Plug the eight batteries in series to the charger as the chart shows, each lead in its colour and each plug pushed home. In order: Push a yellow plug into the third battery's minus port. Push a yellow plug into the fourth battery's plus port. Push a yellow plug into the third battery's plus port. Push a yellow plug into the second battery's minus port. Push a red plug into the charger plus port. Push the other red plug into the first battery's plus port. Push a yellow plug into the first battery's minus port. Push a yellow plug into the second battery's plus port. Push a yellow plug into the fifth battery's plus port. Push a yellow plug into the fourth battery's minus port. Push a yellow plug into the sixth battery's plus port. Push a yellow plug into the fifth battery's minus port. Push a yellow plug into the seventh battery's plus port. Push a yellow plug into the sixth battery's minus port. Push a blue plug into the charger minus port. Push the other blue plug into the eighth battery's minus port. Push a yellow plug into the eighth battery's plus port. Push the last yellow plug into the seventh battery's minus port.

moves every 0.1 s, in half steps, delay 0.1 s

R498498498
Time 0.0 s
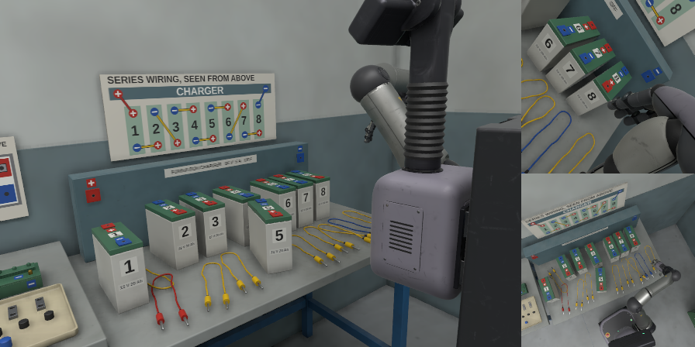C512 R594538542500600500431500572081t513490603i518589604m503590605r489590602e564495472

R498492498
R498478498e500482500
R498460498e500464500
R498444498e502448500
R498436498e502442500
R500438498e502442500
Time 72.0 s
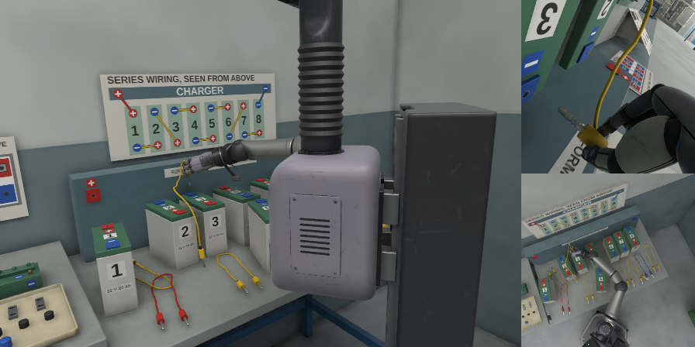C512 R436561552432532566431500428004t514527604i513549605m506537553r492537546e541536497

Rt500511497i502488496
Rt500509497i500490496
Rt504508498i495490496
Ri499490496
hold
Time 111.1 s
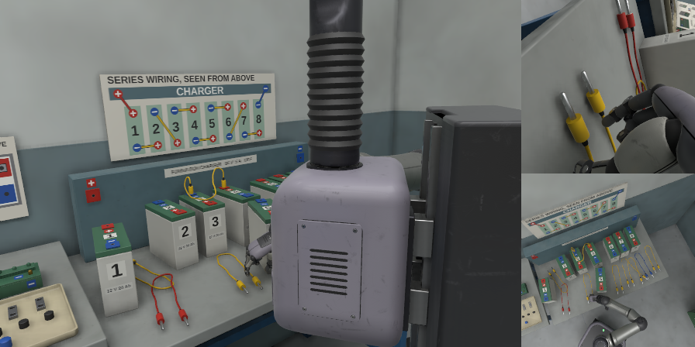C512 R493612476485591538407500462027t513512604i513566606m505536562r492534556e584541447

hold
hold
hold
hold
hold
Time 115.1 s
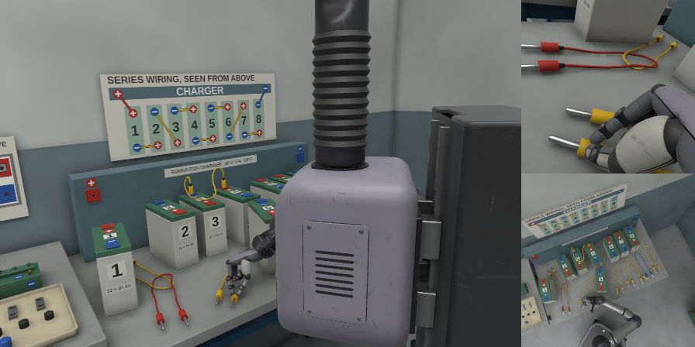C512 R478616457478585452409500541000t512528604i515540604m506537554r492535548e578561448

R497514497
hold
hold
R499512496500500500500
hold
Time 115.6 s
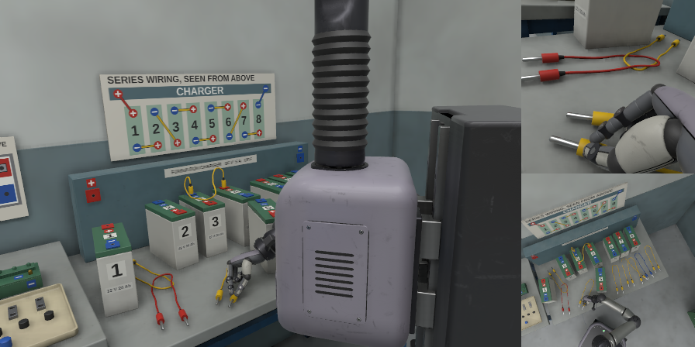C512 R478616457475579444409500541000t514528604i515540604m506538556r492536549e577564447

R499510496t500504499i500497499r500500501
R497502495t500501500i500499500r500500501
R497488495t500499500i500501500r500500499
R495462493504496499500t500497500i500502500r500500499
R493438494511492496500t500496500i500504500e506476508
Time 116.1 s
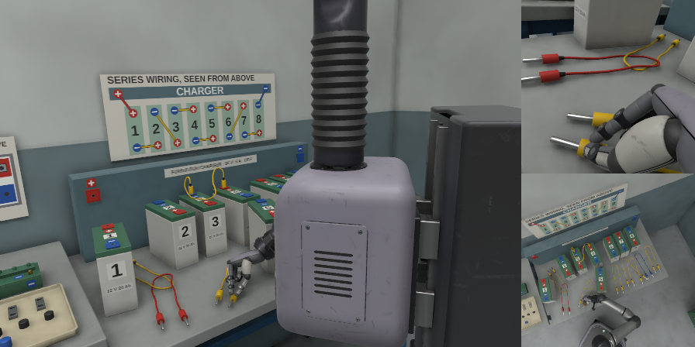C512 R478615457475579444409500541000t514528604i515540605m506538556r492536549e577564447

R486430499524482493500t500491500i499516501m500499502r500499502
R477444503533474489500t499483500i498526501m500499504r500499504
R467488511536470488500t499486501i498523500m500500505r500499505
R465530517533472489500t499493500m499500504r500499504
R469548520525480491500m499500503
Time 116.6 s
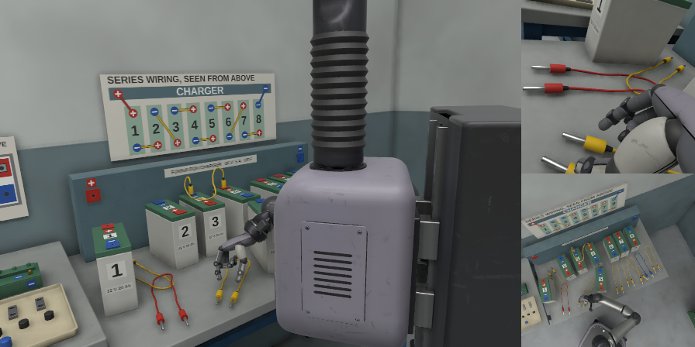C512 R475607458487589456404500528025t513512605i514563606m506537560r492534553e575557452

R478546516517488496500i499502500r500500502
R488530509m500500501
R495516503504496499500r500500501
hold
hold
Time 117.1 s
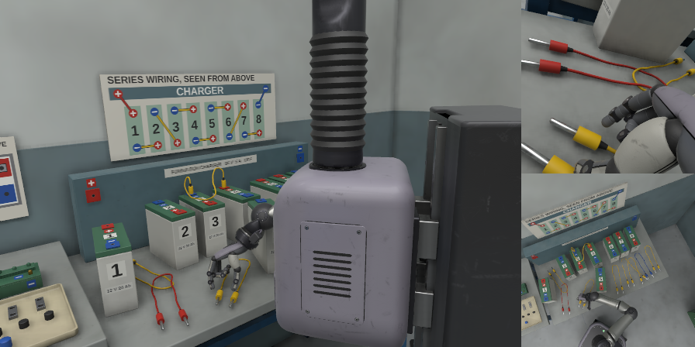C512 R471614461492593463402500520027t513512604i513566606m505537562r492534555e568554459

hold
R498498498
R497500497t500504501i500495500
R489506495500504500500t500505501i500494500
R483516494498506500500t500505500i500494500
R483520494t500506500i500494500
R489520495t500505500i500494500
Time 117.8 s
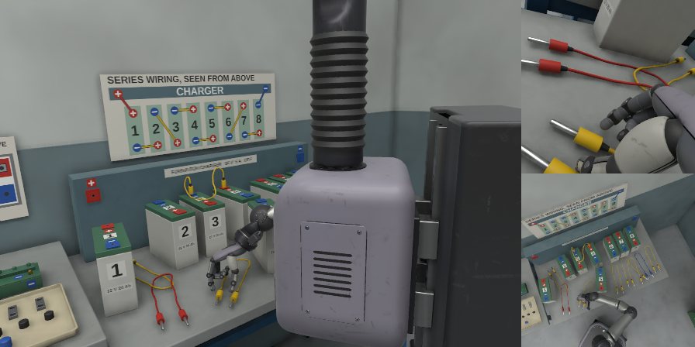C512 R470615460492593463402500521020t513516605i513561606m505537562r492534556e567553460

R495514497t500505500i500494500
Rt500505500i500493500
Rt500505500i501493500
Rt500505500i501493500
Rt500506500i501493500
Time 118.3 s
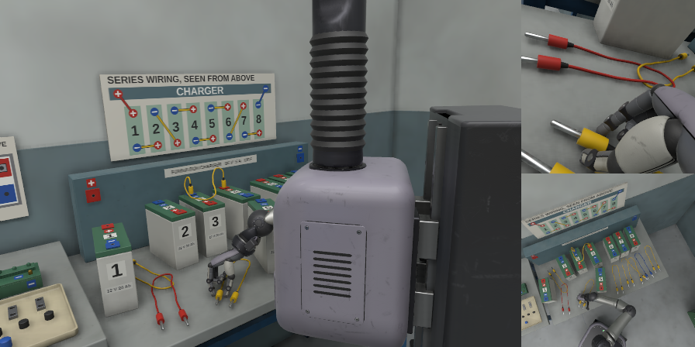C512 R469618460492592463403500523008t513523605i513552606m505537562r492534556e564553461

Rt500505498i500494498
Rt501514495i502486494m500500498r500500498
Rt502520492i504480490m500500497
R500498500t501514496i502488495r500500497
R498492498t501511497i502491497m500500497
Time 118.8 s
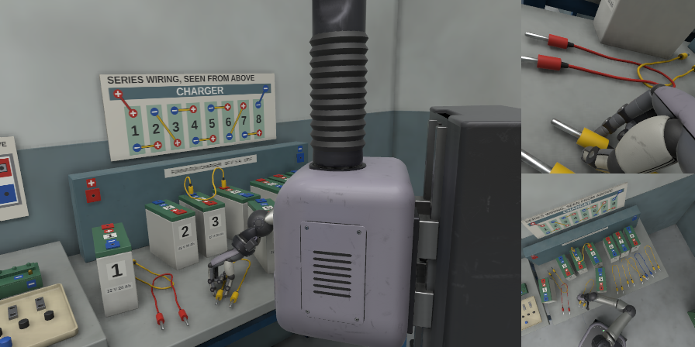C512 R469618460492592463403500522005t513525604i513548605m505537561r492534554e564553461

R498482498r500500498
R499466496502500500500m500500497r500500498e515508489
R499438496506498501500r500500498e520510484
R496410499512496503500
R494392519527492506500m500500498r500500498
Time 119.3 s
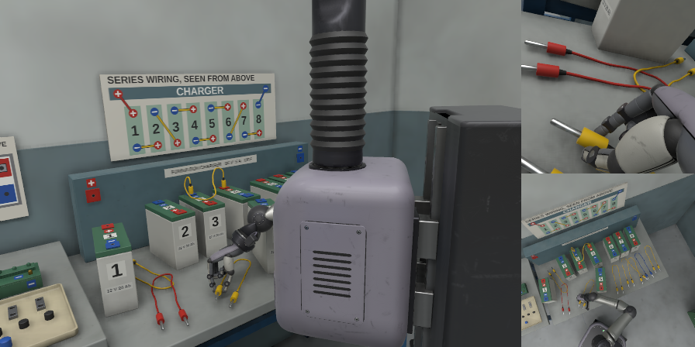C512 R469613459492593464403500522005t513525605i514549606m505537557r492534551e566553460

R493386539543490510500
R492398562559488511500m500500498r500500498
R493414574567490513500t501513496i501488495m500500498r500501498
R492426582573490513500t502515495i502486494
R491434586573492511500t501511497i501490497m500501498
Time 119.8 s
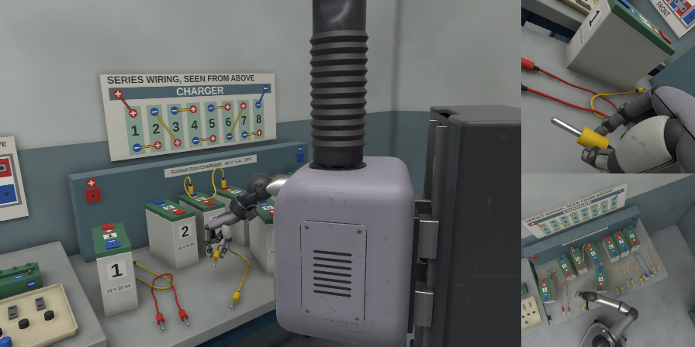C512 R467593469487599491402488514005t513525605i514549605m505537554r492534548e569553458

R491436586576488509500i501491497r500501499
R491436586576484507500t501512496i501489496
R493436587576478507500t501511497i502490496
R492438588576470507500r500501500
R494440591576464509500e505502497
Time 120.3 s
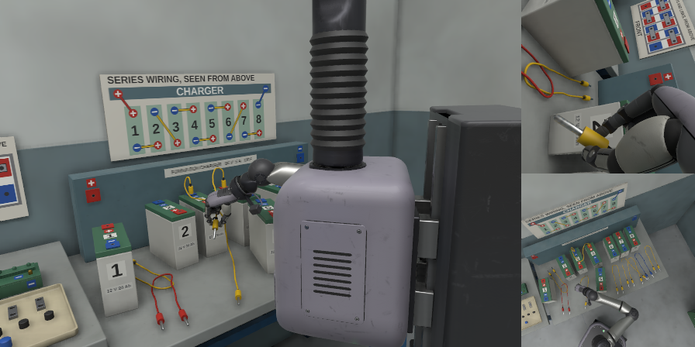C512 R466580488478589539402479495006t513525604i513549605m505538552r492536547e570552458

R494442589576458509500
R496444589573456511500t500512496i501489496
R495446587572456510500
R490454590565462513500t500511497
R481468592555470510500i501490497
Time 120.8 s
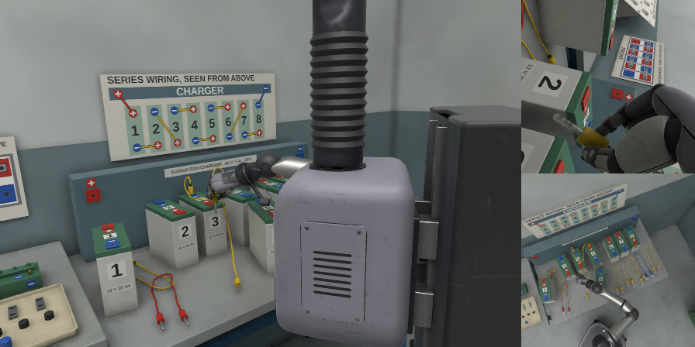C512 R464568507457559568411484458005t514526604i513549605m505538552r492536547e570551458

R476484581539480509500
R474496562525488506500
R479502536
hold
R495500505
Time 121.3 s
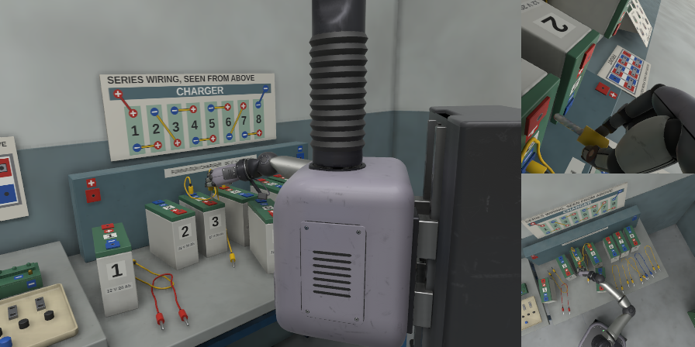C512 R459564522444538574419492442005t514526604i513549606m505538552r492536547e563552462

hold
hold
hold
hold
hold
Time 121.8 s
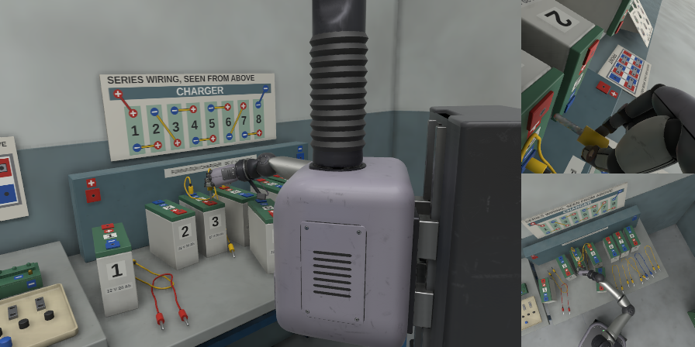C512 R459564523444537574419492442005t514526604i513549606m505538552r492536547e562552463

R501498496
hold
hold
hold
hold
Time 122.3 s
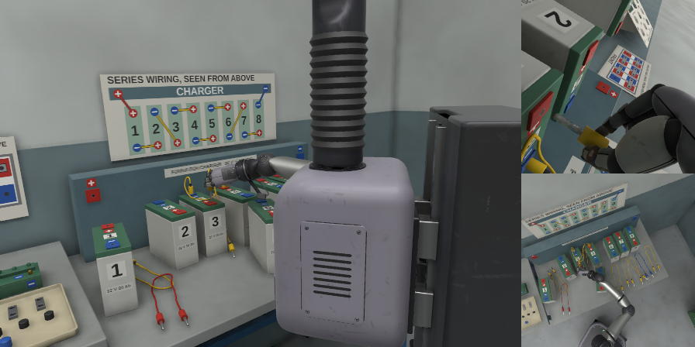C512 R459564523444537574419492442005t514526604i513549606m505538552r492536547e562552463

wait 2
R501488496498500498500
R501474494497498497500
R505452489495494495500t499510497i502489496
R507434485493490494500
R510414482492488492500
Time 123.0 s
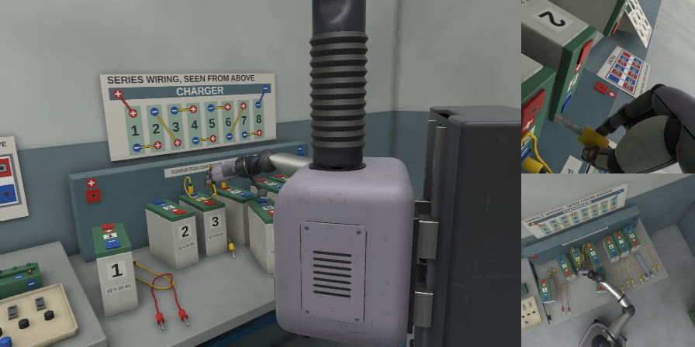C512 R459561522443539573419492441005t514526604i513549606m505538552r492536547e563551463

R513402478490486491500
R514394473490486490500
R516394467490484490500
R516394456488484489500
R517398451488484489500
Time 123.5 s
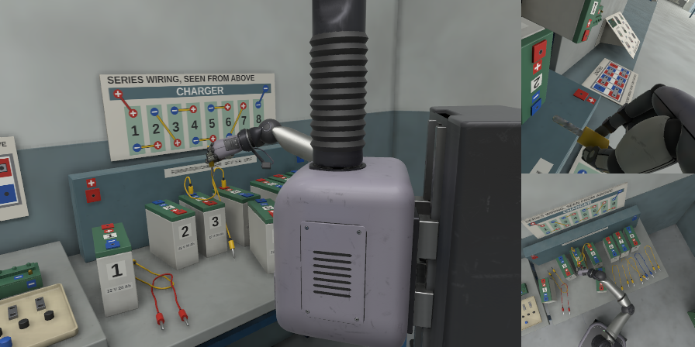C512 R462543517440547564425493434006t513526604i513549605m505538552r492536547e560547465

R517402442488486489500
R519408437490486490500
R516414428490486490500t500513496i502488495
R512422419492488492500t500511497i502489496
R508436410493490494500t500514496i502487495
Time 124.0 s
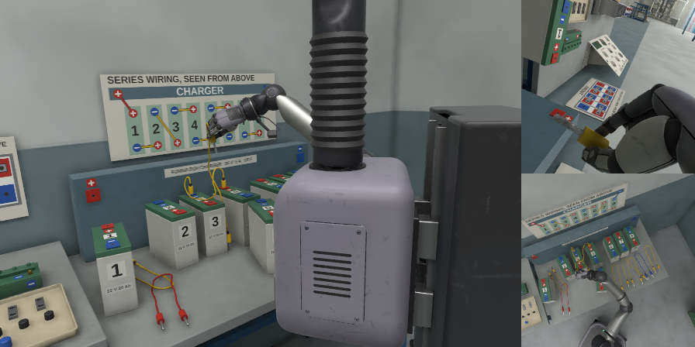C512 R465524506437556554431493428005t513526604i513549605m505538552r492536547e557542467

R502452400495492495500t501516495i503485494
R497470395t500510497i501490497
R494484390
R497496388
R499504387t501511497i502488496
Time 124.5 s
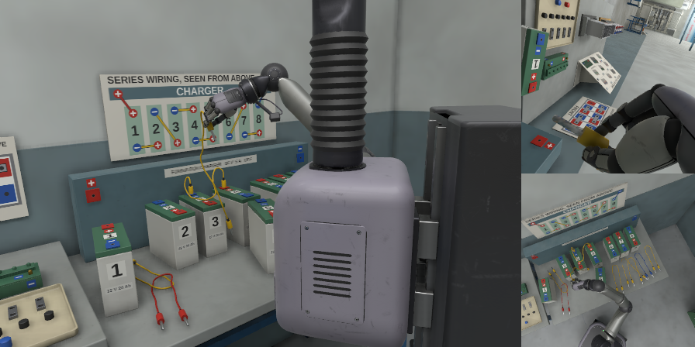C512 R466515487437560549435493425006t513526604i513549606m505538552r492536547e556541468

R502510392t501514496i502486495
R504514400t501516495i503484494
R505514417t501518493i503482492
R504512437t502520492i504480491
R503508462t501514496i500487495
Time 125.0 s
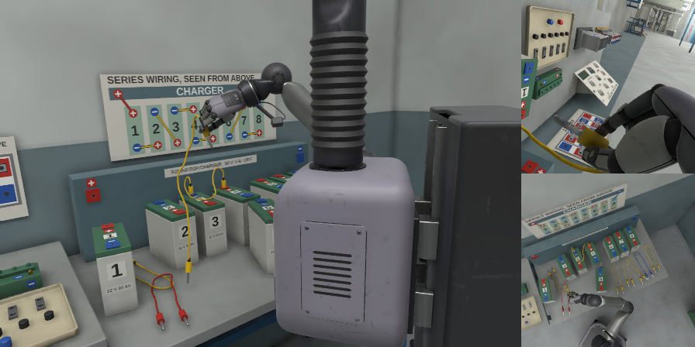C512 R467517466437560549435493425005t512526604i516549606m505538552r492536547e558543466

R501504480t504509498i497491496
Ri500491496
Rt505511497
Rt503512497i501491497
hold
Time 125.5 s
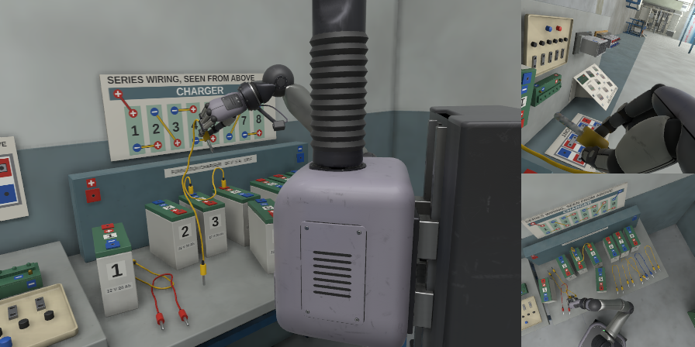C512 R467518461437560549435493424006t514525605i514548605m505538552r492536547e559544466

Rt500511497i501491497
hold
hold
hold
hold
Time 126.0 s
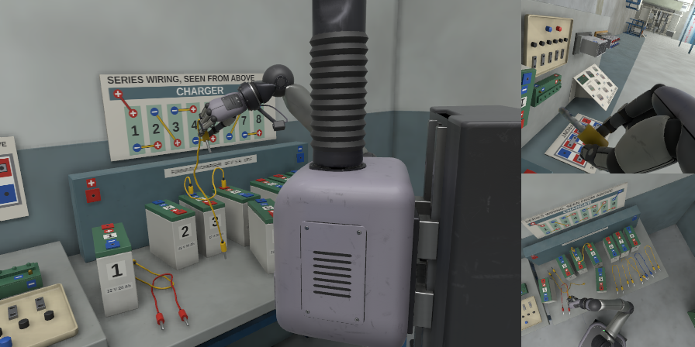C512 R467518461436560549435493424005t515526605i513549605m505538552r492536547e559544466

Rt499510497i502489496
hold
hold
hold
hold
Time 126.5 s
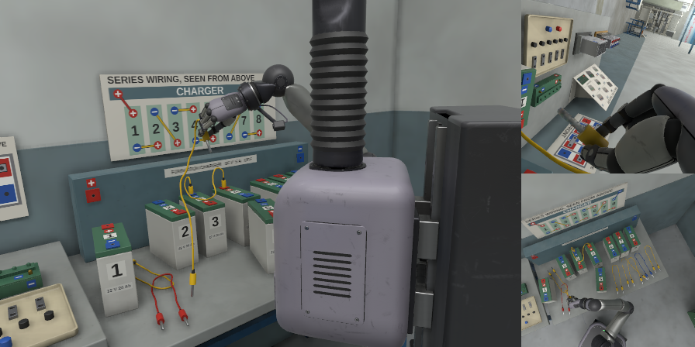C512 R467518461436560549435493424005t514526605i513549605m505538552r492536547e559544466

hold
hold
Rt498510497
hold
hold
